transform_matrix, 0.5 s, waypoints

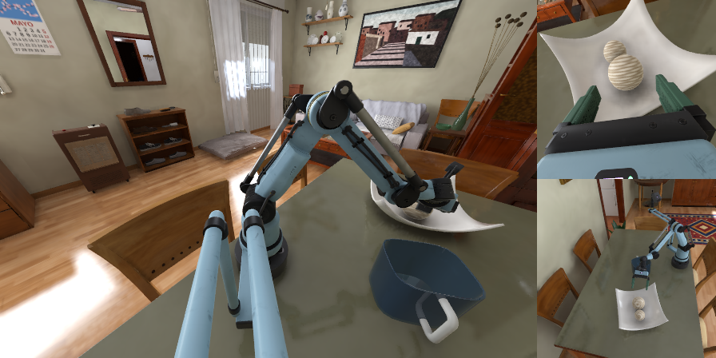R 535 89 873, 58 56 -60, 69 -72 -1, 94. Camera 4 -350 1235, 4 86 -52, 100 -5 0
matrix: 0.436 0.691 0.577 0.535 0.411 -0.723 0.556 0.089 0.801 -0.005 -0.599 0.873; gripper: 0.094

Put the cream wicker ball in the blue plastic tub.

matrix: 0.445 0.671 0.593 0.588 0.404 -0.742 0.536 0.147 0.799 0.001 -0.601 0.797
